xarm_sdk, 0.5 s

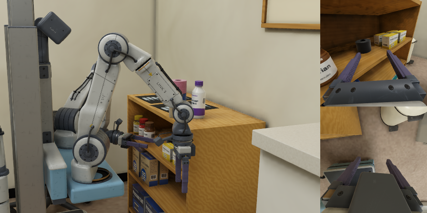R 550 -300 55, 0 0 -100, -21 -98 0, 80. L 638 224 30, 74 -67 -6, -67 -74 0, 80. Camera 3 -1406 580, 38 90 -21, 92 -39 1
right.set_servo_cartesian([550.2, -299.7, 55.0, 179.8, -0.1, -12.2])
right.set_gripper_position(850)
left.set_servo_cartesian([637.7, 224.3, 29.8, 178.7, -86.4, -41.1])
left.set_gripper_position(850)

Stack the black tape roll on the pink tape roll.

right.set_servo_cartesian([550.2, -299.8, 55.0, 179.8, -0.1, -12.2])
left.set_servo_cartesian([697.0, 204.2, 39.2, 178.1, -83.2, -34.9])
